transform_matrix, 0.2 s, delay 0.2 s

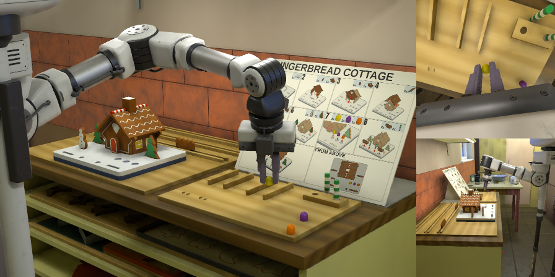R 558 -424 925, 23 8 -97, 34 -94 1, 15. Base. Camera -602 -1051 1360, 80 54 -26, 55 -83 -2
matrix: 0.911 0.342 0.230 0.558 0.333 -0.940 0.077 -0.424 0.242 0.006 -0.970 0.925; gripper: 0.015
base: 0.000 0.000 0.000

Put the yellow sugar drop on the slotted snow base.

matrix: 0.912 0.343 0.226 0.571 0.333 -0.939 0.084 -0.307 0.241 -0.001 -0.971 0.931; gripper: 0.009
